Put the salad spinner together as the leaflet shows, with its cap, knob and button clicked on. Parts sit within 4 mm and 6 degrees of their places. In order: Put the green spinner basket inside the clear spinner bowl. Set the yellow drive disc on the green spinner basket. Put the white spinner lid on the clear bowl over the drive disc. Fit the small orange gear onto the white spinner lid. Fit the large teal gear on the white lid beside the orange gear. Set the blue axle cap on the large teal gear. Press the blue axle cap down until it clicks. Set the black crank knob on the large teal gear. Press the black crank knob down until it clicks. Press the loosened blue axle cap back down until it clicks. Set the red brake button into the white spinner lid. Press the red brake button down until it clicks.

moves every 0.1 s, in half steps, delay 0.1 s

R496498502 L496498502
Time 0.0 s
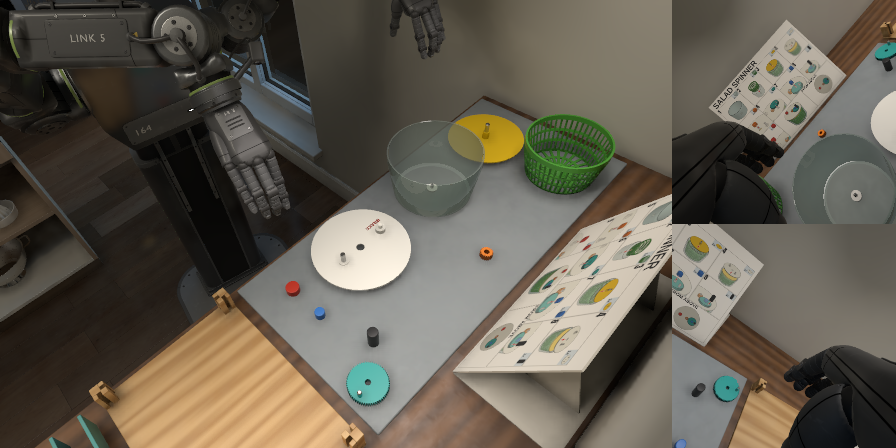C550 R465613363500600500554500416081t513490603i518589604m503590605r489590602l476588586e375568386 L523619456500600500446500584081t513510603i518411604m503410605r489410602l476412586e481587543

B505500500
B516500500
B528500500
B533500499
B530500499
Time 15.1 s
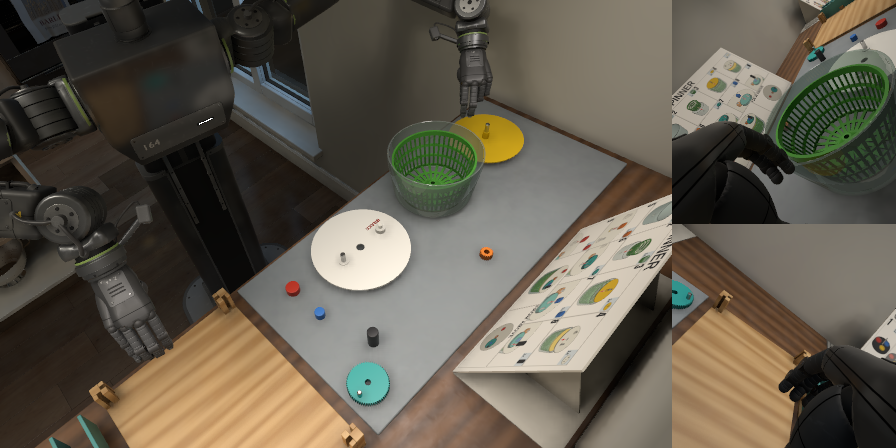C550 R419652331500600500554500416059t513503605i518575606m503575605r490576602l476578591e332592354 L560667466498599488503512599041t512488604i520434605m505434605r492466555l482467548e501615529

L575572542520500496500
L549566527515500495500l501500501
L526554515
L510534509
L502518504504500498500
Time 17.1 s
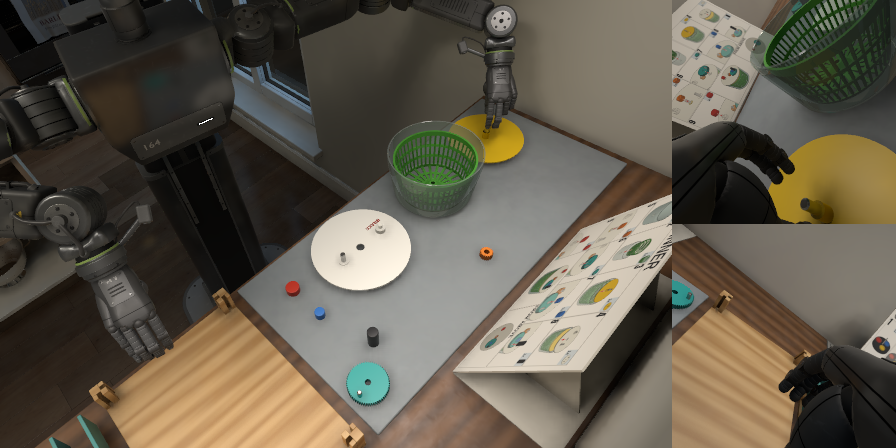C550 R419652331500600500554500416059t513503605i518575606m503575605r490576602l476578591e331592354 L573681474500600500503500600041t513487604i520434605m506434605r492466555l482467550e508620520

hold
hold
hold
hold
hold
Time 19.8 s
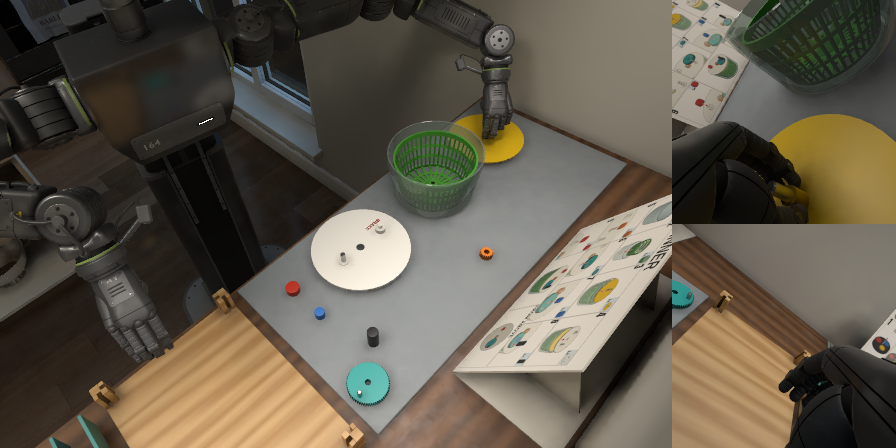C550 R419652331500600500554500416059t513503605i518575606m503575605r490576602l476578591e331592354 L573692474500600500503500600012t513474604i520450606m505450605r492466555l482468550e510622517

Lt500494498i499502499m500502499r500500499l500499499
Lt501488496i499504498m500503498r500500497l501500498
Lt501487496i499506498m500504498
Lt501487496i499507497m500506497l501500498
L497484499r500500498l501500498
L497470499r500500498
L497444499i498507498m499506498r500500498l500500498
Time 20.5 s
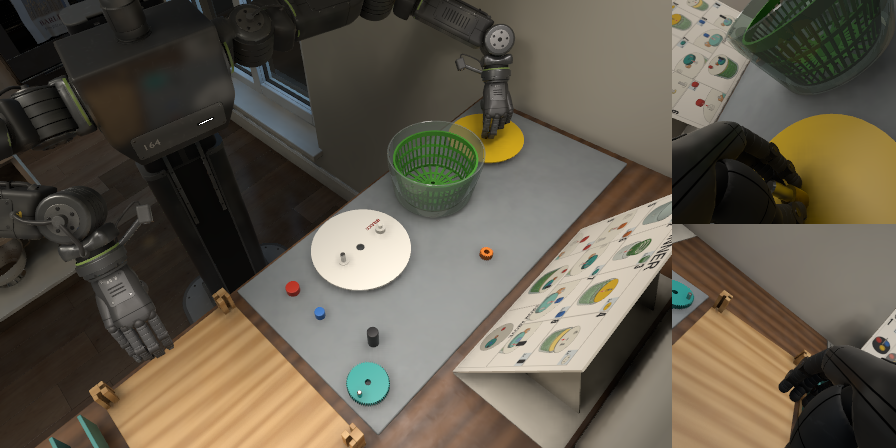C550 R419652331500600500554500416059t513503605i518575606m503575605r490576602l476578591e331592354 L573690474500600500503500600009t513472604i521451605m506451605r492466552l483467547e510622518

L496422500
L492396497r500500498l500500498
L489378496t502487496r500500498
L484366487m500506497l500499498
L478362479r500499498
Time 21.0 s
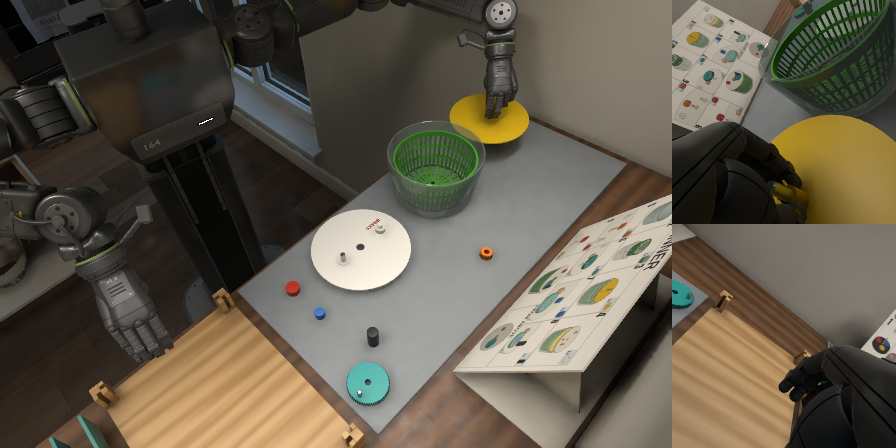C550 R419652332500600500554500416059t513503605i518575606m503575605r490576602l476578591e331592354 L572671473500600500503500600009t513472604i520451605m505451605r492467549l482467545e507617522

L463370464i499508497
L447384449
L429412431
L416442416
L405476406
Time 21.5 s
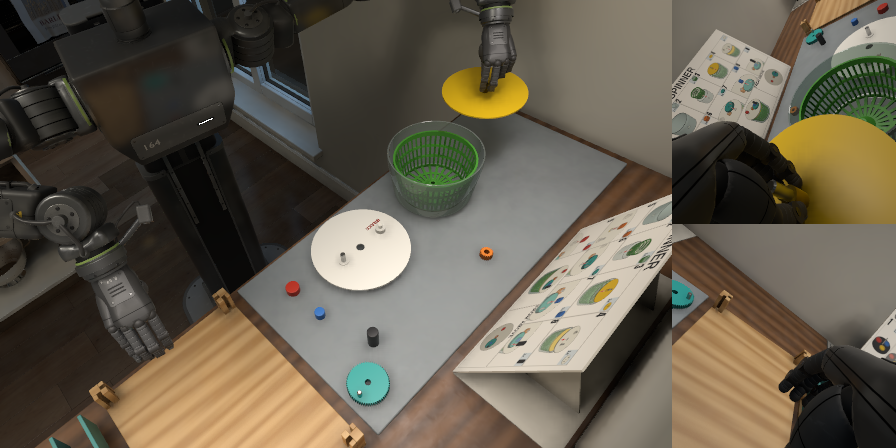C550 R419652331500600500554500416059t513503605i518575606m503575605r490576602l476578591e332592354 L562650462500600501503499600009t513472604i521451605m505451605r492466548l482466544e504614526

L401500401
L401520401
L403532402
L414538413
L427538427
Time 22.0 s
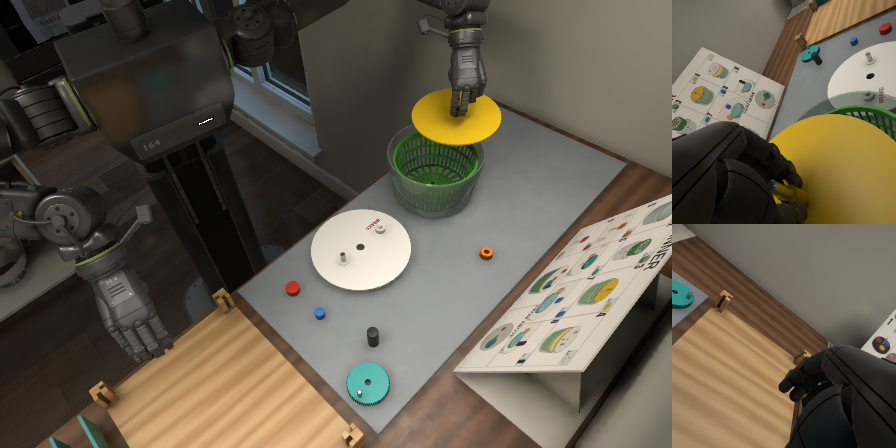C550 R419652331500600500554500416059t513503605i518575606m503575605r490576602l476578591e332592354 L543653443500600501503499600009t513472604i521451605m505451605r492466548l482466544e504614526

L444534446
L460528463
L473518479498500501500
hold
hold
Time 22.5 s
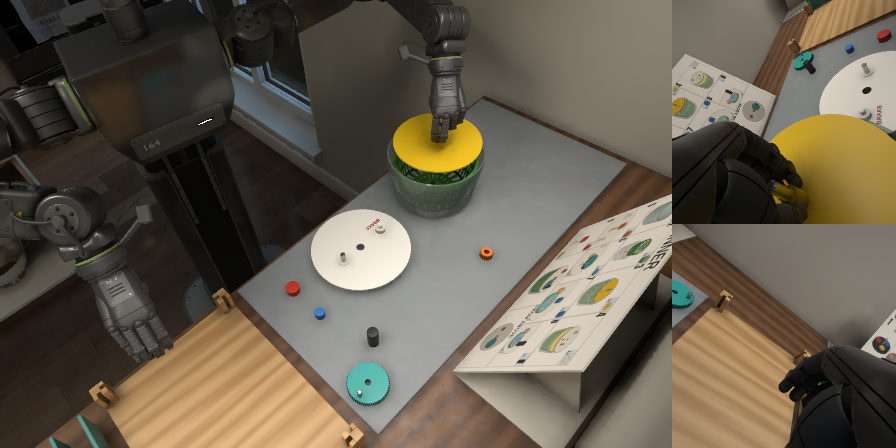C550 R419652331500600500554500416059t513503605i518575606m503575605r490576602l476578591e332592354 L536659435500600500503500600009t513472604i521451605m505451605r492466548l482466544e505614524

hold
hold
L499508503
L499520503
L499536503
L499544503
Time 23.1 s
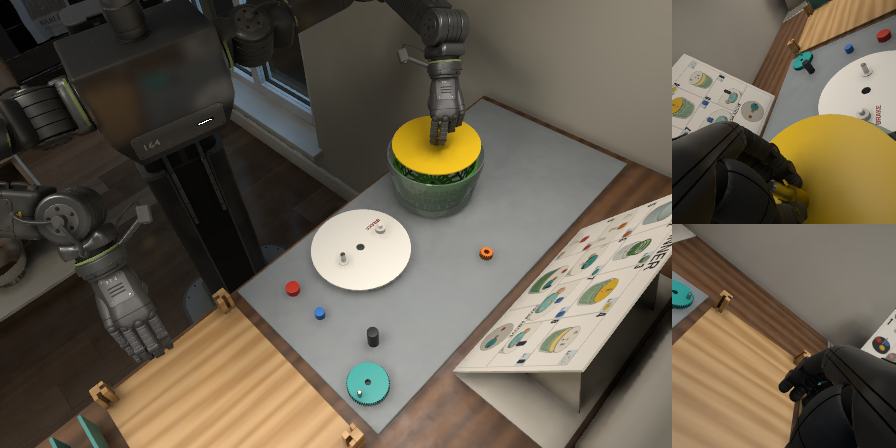C550 R419652331500600500554500416059t513503605i518575606m503575605r490576602l476578591e332592354 L536661435500600500503500600009t513472604i521451605m505451605r492466548l482466544e505614524

L498542501
L498534501
L496522502
hold
hold
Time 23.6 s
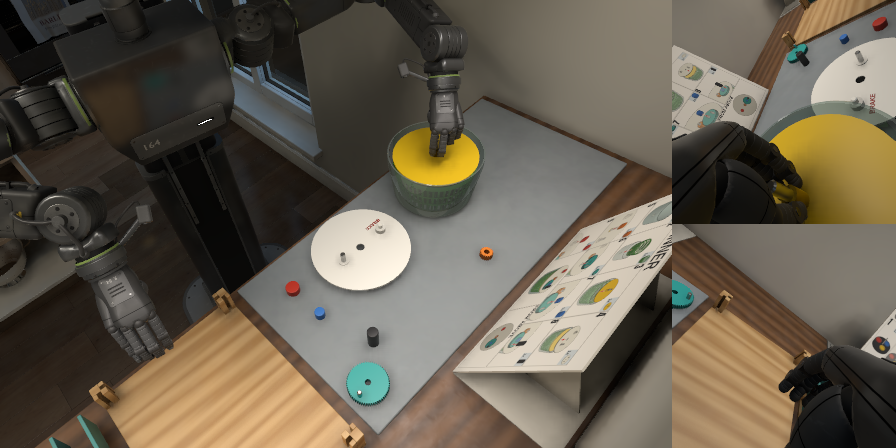C550 R419652331500600500554500416059t513503605i518575606m503575605r490576602l476578591e332592354 L536668435500600500503500600009t513472604i521451605m505451605r492466548l482466544e506615524

hold
L498498501
hold
Lt501490497i498506498m500504498r500499500l500499499
L498500501t500496499i499502499m500501499l500499500
Lt500501500i500499500m500499500r500501500l500501500
L498502501t500501500m500499500r500501500l500501501
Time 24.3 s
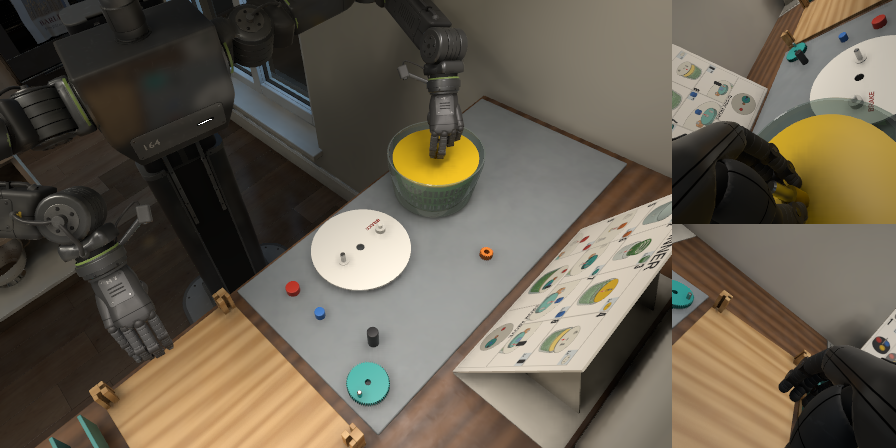C550 R419652331500600500554500416059t513503605i518575606m503575605r490576602l476578591e332592354 L536669435500600500503500600011t513474604i521450605m505450605r492466548l482466544e506615524

Lt500502500i500498500m500498500
Lt500502500i500498500m500498500
L498496501t500506500i500492500m500493500r500500501
L496482502t500511500i500488500m500488500r500501502l501501502
L496464502t500515500i500484500m500484500r500500504l501501504
L495448498t500518500i499483500m500482500
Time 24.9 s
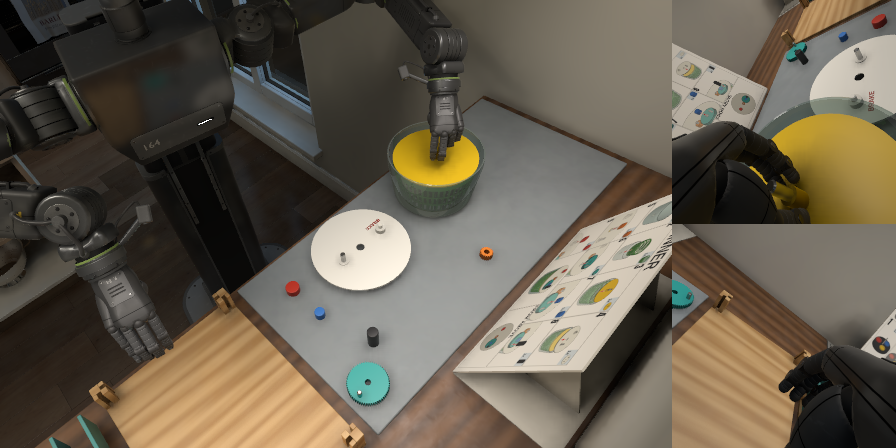C550 R419652331500600500554500416059t513503605i518575606m503575605r490576602l476578591e332592354 L536668435500600500503500600024t513479604i521443605m506443605r492466549l482467544e506615524

L489442494500502500500t500519500i499482500m500482500r500500502
L469452474502508499500t500519499i499482499m500482500r500500502l500500502
L447470453504514498500t500512500i500488500
L423490429506524498500r500500502
L405504412507532497500l500500501
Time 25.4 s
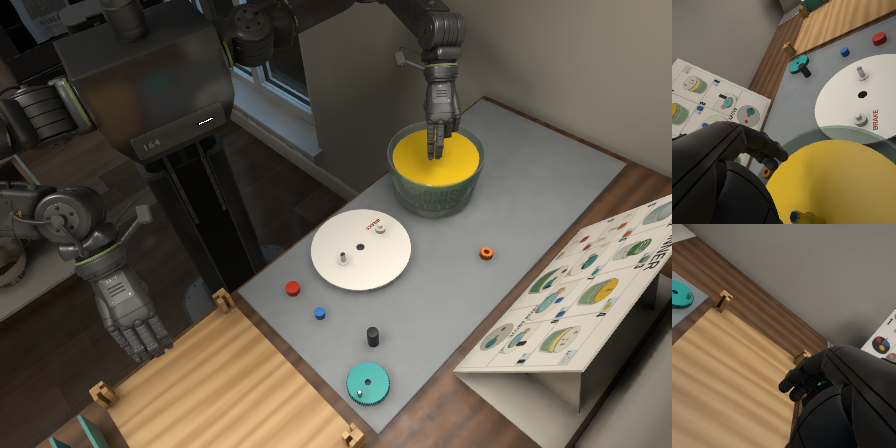C550 R419652332500600500554500416059t513503605i518575606m503575605r490576602l476578591e332592354 L531659430501600501508499600080t513507604i520414605m506415605r492467553l482468549e508616520

L394514402509538496500r500500502
L389520400509542496500
L388524398509544496500
L389528400509546496500e538554366
L389534400508548494500e529550359
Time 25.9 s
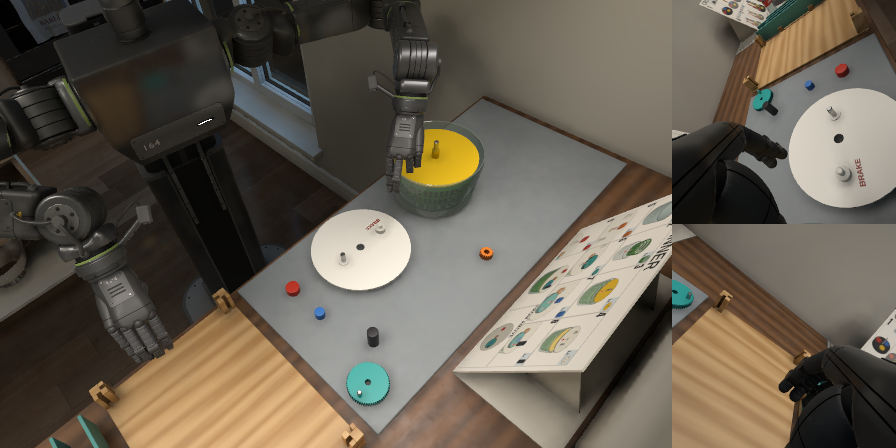C550 R419652331500600500554500416059t513503605i518575606m503575605r490576602l476578591e332592354 L511663411504600507534492594081t513507604i520414606m506414605r492467555l482468550e517627500

L390540402510548493500e518548355
L390546402508546494500e507536349
L393552404509542496500e498522355
L404560415507538497500e490512371
L417566429507532497500e485512389
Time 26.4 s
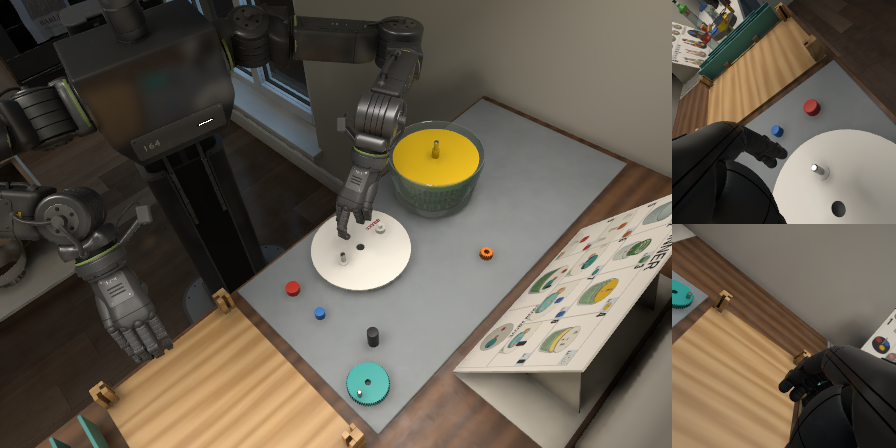C550 R419652331500600500554500416059t513503605i518575606m503575605r490576602l476578591e331592354 L490672391510599512561484578081t513507604i520414606m506414605r492467555l482468550e519634471

L442562451503524497500
L463554470501516497500
L481534486
hold
hold
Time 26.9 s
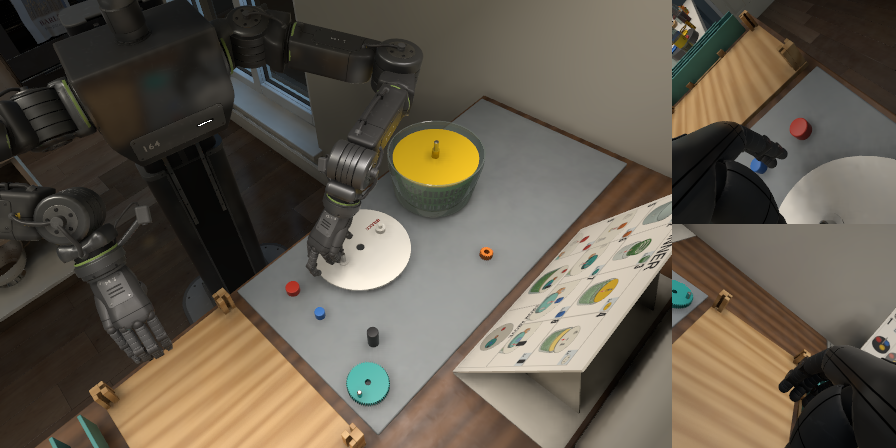C550 R419652331500600500554500416059t513503605i518575606m503575605r490576602l476578591e331592355 L481683382514598513571481568080t513507604i520414606m506414605r492467555l482468550e517636461

L499502503
hold
hold
hold
hold
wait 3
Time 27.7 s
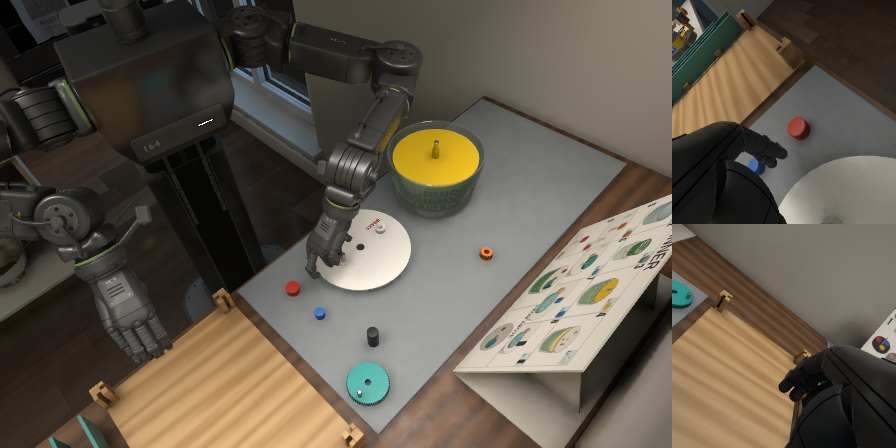C550 R419652331500600500554500416059t513503605i518575606m503575605r490576602l476578591e331592355 L480683382514598513571481568080t513507604i520414606m506414605r492467555l482468550e517637461

L502510504t500498500i500501500m500501500
L502524504t500494501m500503500
L502538504t500498500i500500499m500502500
L502546504t500497500i500499500m500502500
L501546502500500500500t500501500i500501500
L501540502
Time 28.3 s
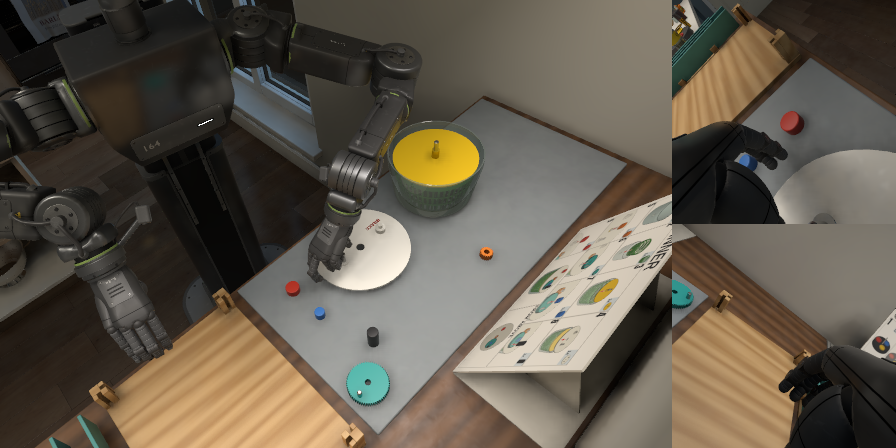C550 R419652331500600500554500416059t513503605i518575606m503575605r490576602l476578591e331592354 L481689383514598513571481568075t513503605i520414605m506417605r492467555l482468550e516640461

L499526503
L499514503
Lm500499500
hold
hold
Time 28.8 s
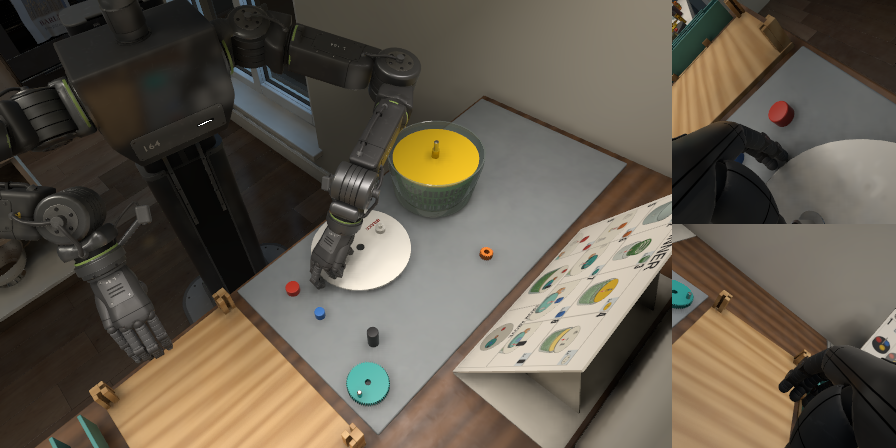C550 R419652331500600500554500416059t513503605i518575606m503575605r490576602l476578591e331592355 L481694383514598513571481568075t513504605i520417606m506416605r492467555l482468550e516641461

Lt500498500i500502500m500503500
Lt500493500i500508500m500509500
Lt500489500i500511500m500512500
Lt500490499i500510499m500511500
Lt500496499i500504499m500505500
Lt500499500i500499500m500501500
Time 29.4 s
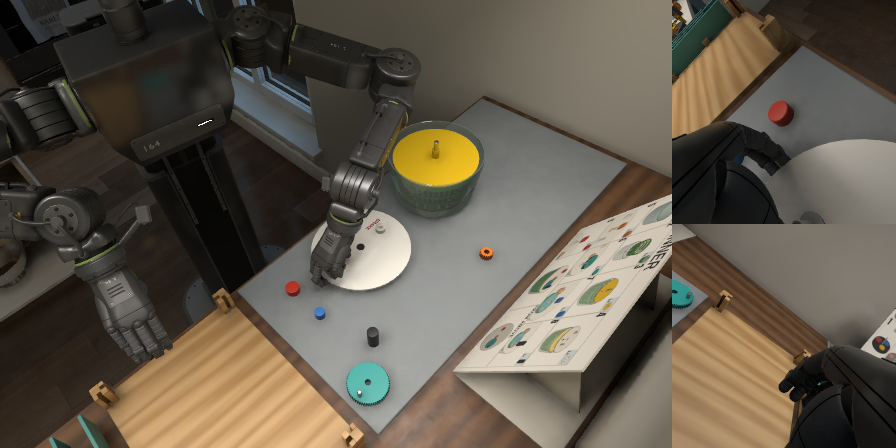C550 R419652331500600500554500416059t513503605i518575606m503575605r490576602l476578591e331592355 L481694383514598513571481568057t513496604i520426605m506427605r492467555l482468550e516641461

Lt500492501i500502501m500503500r499499498l500499499
Lt500486500i499505500m500506499r500500497l501500498
L498496501t500485500i499507500
L498486501t500485499i499508500m500509499r500500498l501500498
L498470501500498500500t501485499i500509500m500510499r500500498l500500498
L499446503500496500500r500500498
